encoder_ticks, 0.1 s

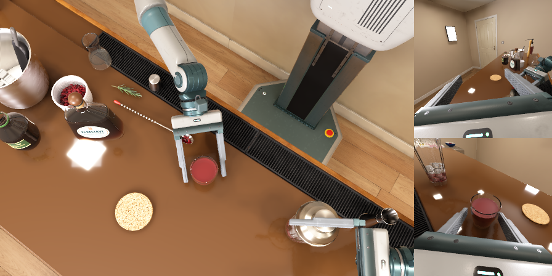R joints 44 50 -62 121 -145 40 30, 631 -106 29, 62 60 -50, 70 -72 0, 92. L joints 37 36 -16 105 -89 54 -29, 708 164 238, 51 -85 -14, -85 -52 5, 128. Torso joints 885. Camera 810 15 961, -27 -18 -95, -57 82 1
2543,2614,1338,3426,397,2499,2385,92,2472,2463,1867,3237,1038,2657,1720,128,885

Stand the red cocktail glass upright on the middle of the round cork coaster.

2544,2594,1337,3408,388,2502,2384,92,2472,2463,1868,3238,1039,2657,1720,128,885
